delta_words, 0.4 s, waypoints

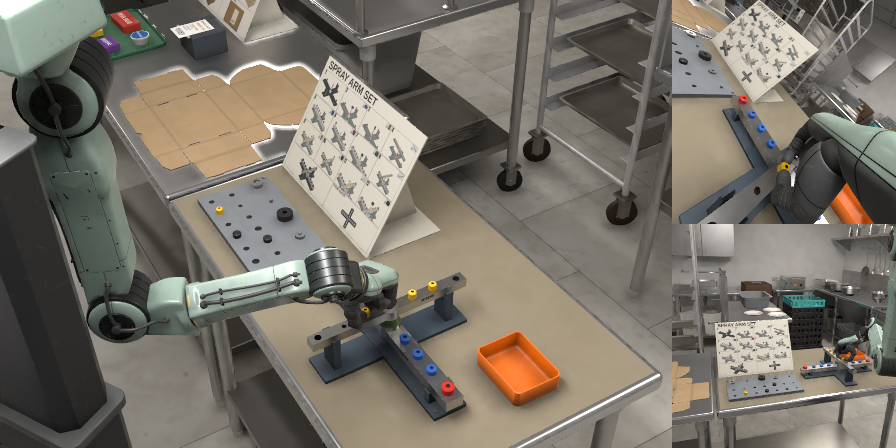R 10 1168 1195, 5 100 6, 55 -7 83, 2, tips 22 40 128, 24 69 130, 8 54 76, -13 51 67. Base. Camera 1265, -3 62 78, 100 4 0

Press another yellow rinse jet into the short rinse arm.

R down 6 tipaway 0 close 2t503517491i503484491m500500500r500501500 B500500500
